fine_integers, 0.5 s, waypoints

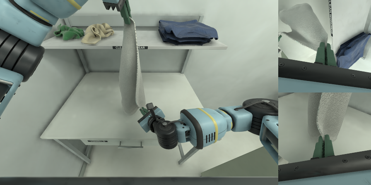R 464 -19 978, 82 37 -43, 53 -78 34, 3. L 580 40 1361, 56 -16 -82, 74 -36 57, 3. Base. Head 0 43. Camera 138 0 1413, 73 0 -68, 0 -100 0
46396,-1940,97847,-24332,-10418,-16614,302,57994,4042,136139,22031,14197,5466,285,0,0,0,-2,7522

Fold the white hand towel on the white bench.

46262,-991,97662,-24217,-9951,-16698,0,58166,3521,136427,22190,14076,5672,0,-2,2,0,3,7513
